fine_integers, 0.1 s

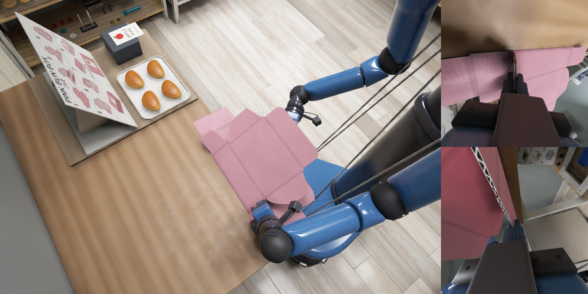R 348 -44 912, 52 85 -11, -12 -5 -99, 3. L 466 156 946, -12 -63 -77, 41 -74 54, 8. Base. Camera 657 392 1866, -9 -44 -89, -99 17 2
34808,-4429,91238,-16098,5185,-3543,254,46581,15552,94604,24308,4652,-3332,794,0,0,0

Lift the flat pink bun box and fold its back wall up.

35111,-4286,91393,-15948,5233,-3609,0,46106,15202,93641,24485,4607,-3245,0,-17,2,-1
